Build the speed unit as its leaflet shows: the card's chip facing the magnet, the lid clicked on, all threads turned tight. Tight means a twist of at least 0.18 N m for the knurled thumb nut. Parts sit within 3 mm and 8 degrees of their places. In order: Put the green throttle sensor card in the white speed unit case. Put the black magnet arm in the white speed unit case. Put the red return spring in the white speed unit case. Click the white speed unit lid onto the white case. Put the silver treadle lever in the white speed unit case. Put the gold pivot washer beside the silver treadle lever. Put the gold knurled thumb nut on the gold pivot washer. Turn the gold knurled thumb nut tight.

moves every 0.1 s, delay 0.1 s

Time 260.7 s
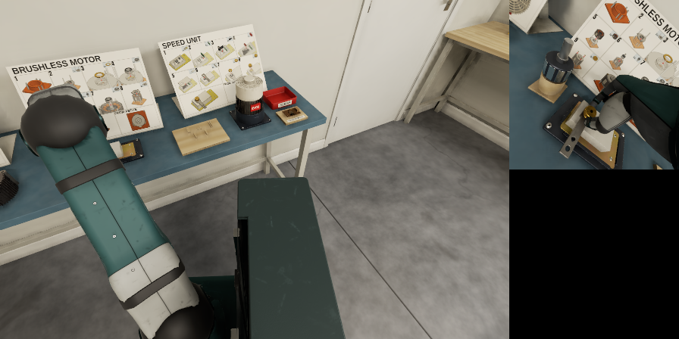C548 R363643406490599497450497587011t510529623i516566625m507545562e434554320 E408548

Rt503493501i499506500m500498507
Rt505495501i499501500m500499508
R500500501i499499500m500500506
Rt504499500m500500505
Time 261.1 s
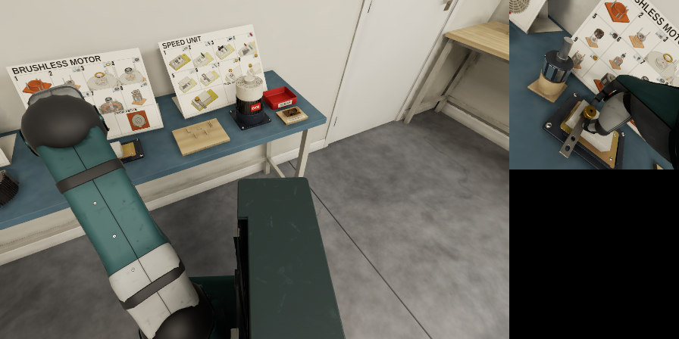C548 R363643406490599497451497587020t513523624i516572625m507543569e434554320 E408548

hold
Rt502500500
hold
R500500500500499499500
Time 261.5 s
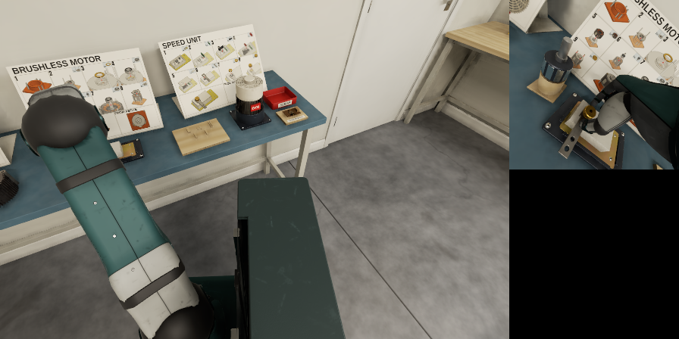C548 R363643406490599497451497587020t517522624i515571625m507543574e434555320 E408548

R500499499502494496500t500501500
R499497499504490494500t499501500
R498497499506488493500t498501500
R498499499506487492500
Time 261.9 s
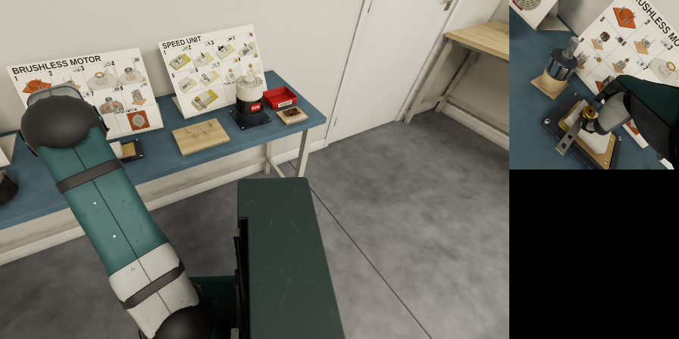C548 R363642406496600501442497581019t517523624i515571625m507543574e434555320 E408548

R498500498506486492500
R498501498507487493500
R499500498507487493500
R499500498507488494500
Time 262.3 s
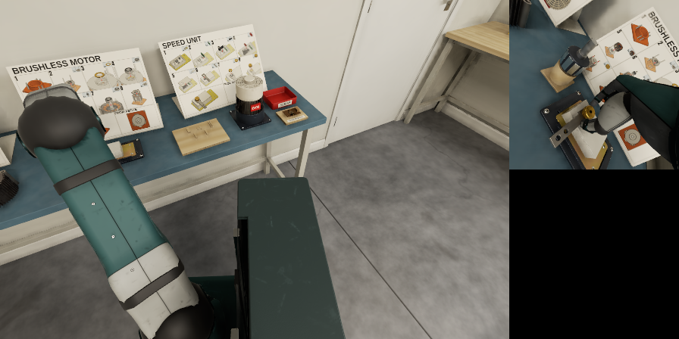C548 R363642406506599511427497568019t515523624i515571625m507543574e433555320 E408548

R499500499505492496500
hold
hold
Rt500505500i500495500
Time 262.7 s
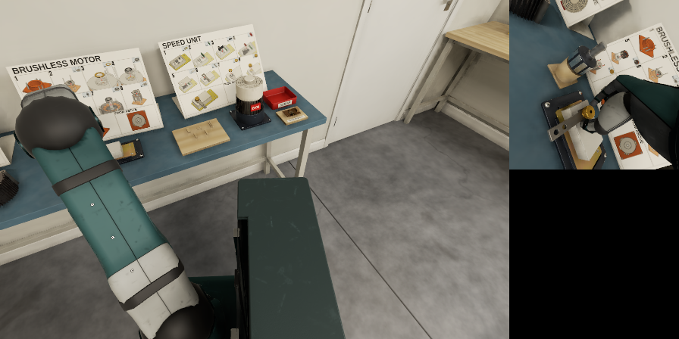C548 R362642406510598517420497560019t515523624i515571625m507543574e433554319 E408548

hold
Ri500495500
Rt500504500i500495500
Rt500504500i500495500
Rt500501500i500498500
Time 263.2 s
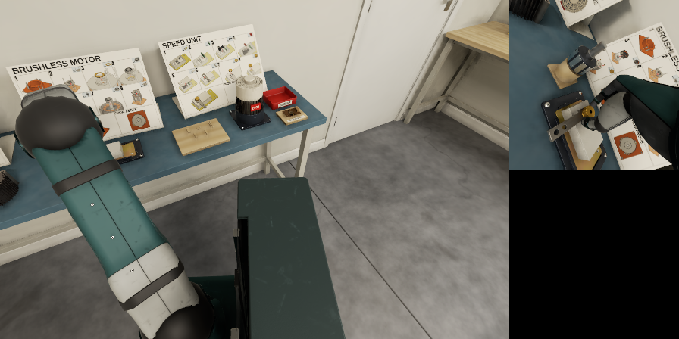C548 R362642406510598517420497560011t515528624i515565626m507543574e433554319 E408548

Rt501514496i502485495m500500499
Rt503527489i505472488m500500497
Rt504536483i507464481
Ri507466482m500500497
Rt503536484i507464482m500500497
Rm500500497
Rm500500497
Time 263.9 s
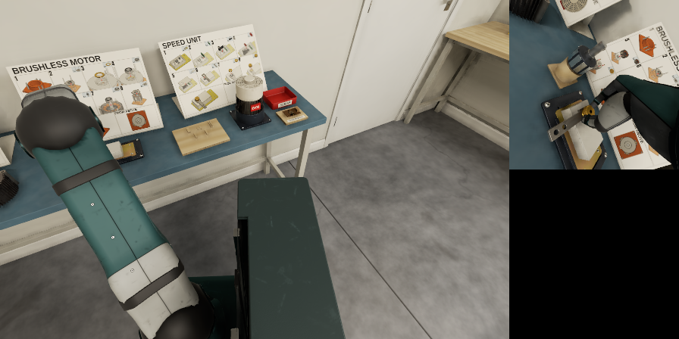C548 R363642406510598517421497561008t517530624i515563625m507543569e433554319 E408548

R500500499499501500500
R500500500497505502500m500500497
R500501501495509505500
R500501501494511506500m500500497
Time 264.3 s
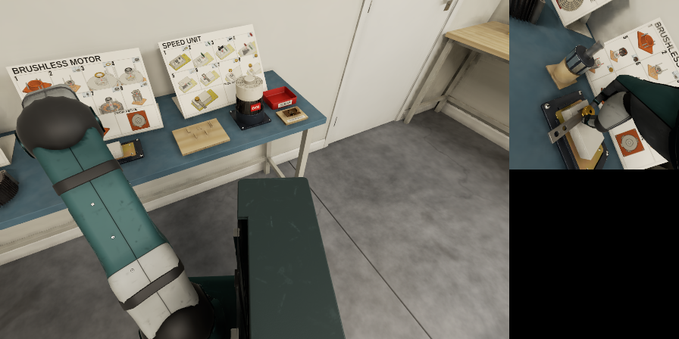C548 R363642406508599514424498565008t516530624i516563625m507543566e433555319 E408548

R501501501494511506500
R501501501494511506500
R501501501494512506500t505536483m500501499
R502501501495512507500
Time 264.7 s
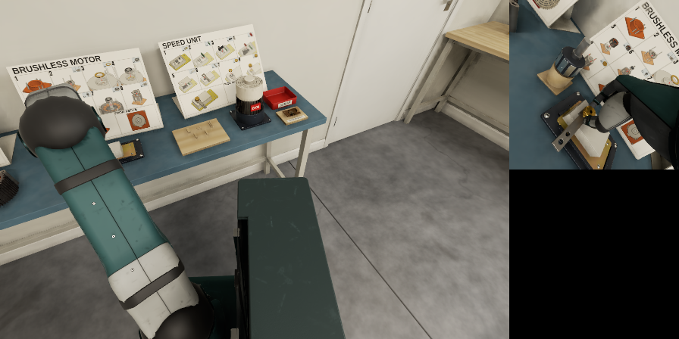C548 R362642406501600504436497577007t513531624i516563625m507543564e433555320 E408548

R502501501495511507500
R502501502495511507500t509535484m500501499
R502501502495511507500
R503501501496512508500t512535484
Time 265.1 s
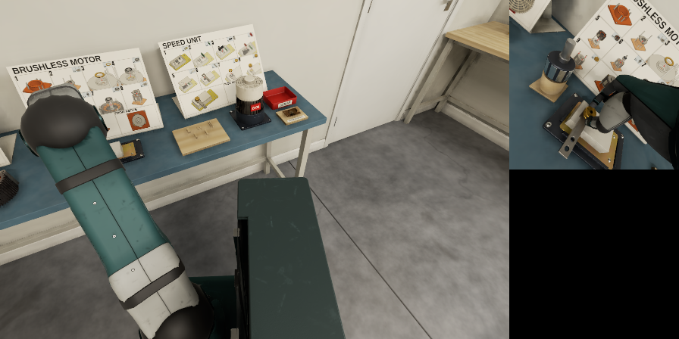C548 R362642406490599497450497587007t509531623i517562625m507545563e434555320 E408548

R503502501496511508500
R503502501498507505500
Rt515535484
hold
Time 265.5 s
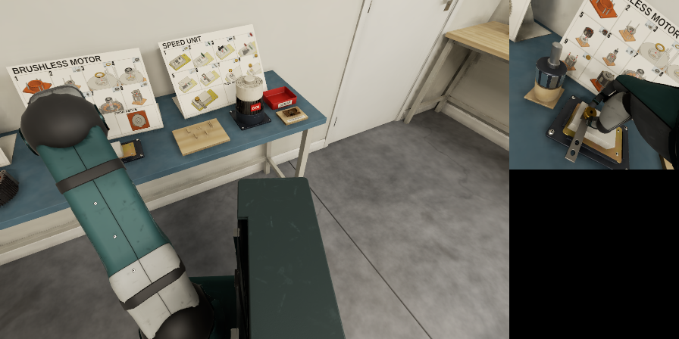C548 R363642406481598495461497592007t508531623i517562625m507545562e435554320 E408548

hold
R501501501502494496500t516536483
R500501501504489492500
R499501500505487490500
R499501500505487491500t512528489i503473488
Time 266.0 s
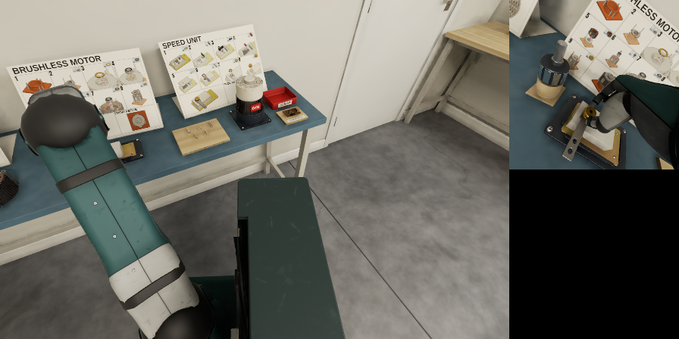C548 R363642406487599497454497589008t510531624i517562625m507545562e434554320 E408548

R500501500503492494500t503510497i501490497
R500501500501497498500t497499500i500501500
Rt497498499i500503500
R500501500t498496500i500505500
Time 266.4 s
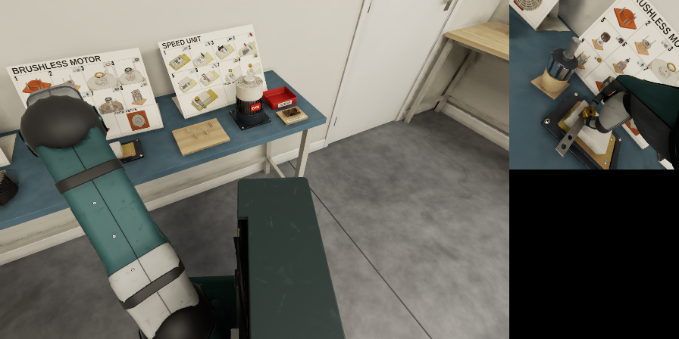C548 R363642406495600500443497582010t511529624i517564626m507545562e433555320 E408548

Rt502493500i499507500m500499505
Rt504494501m500498507
Rt504497501i498502500m500498508
Rm499500506
